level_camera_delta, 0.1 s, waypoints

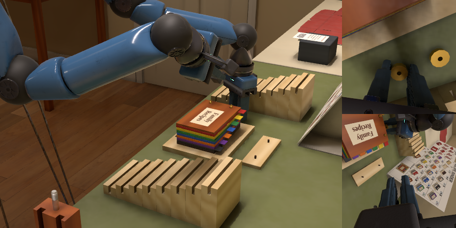R 100 408 1043, 46 58 68, 32 -82 48, 10. L 183 642 1307, -1 100 0, -45 0 89, 28. Base. Camera 1476, 0 44 90, 100 1 0

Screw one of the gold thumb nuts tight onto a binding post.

R499500500500499500500 L500499500500500500488 B500500500
